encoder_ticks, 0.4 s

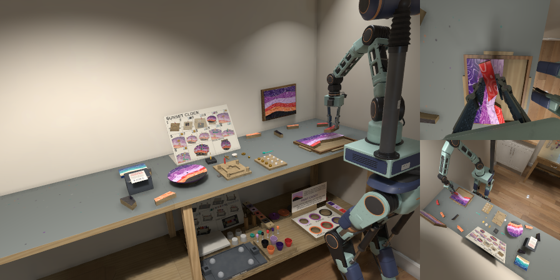R joints 39 29 23 108 -16 46 67, 468 -158 96, 0 0 -100, -96 -28 0, 29. Torso joints 363. Base. Camera -758 1149 648, 88 -35 -33, -40 -91 -11
2486,2380,2312,3278,1872,2569,2809,29,363,0,0,2048

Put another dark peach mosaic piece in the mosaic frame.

2500,2328,2274,3407,1897,2486,2985,0,363,0,0,2048
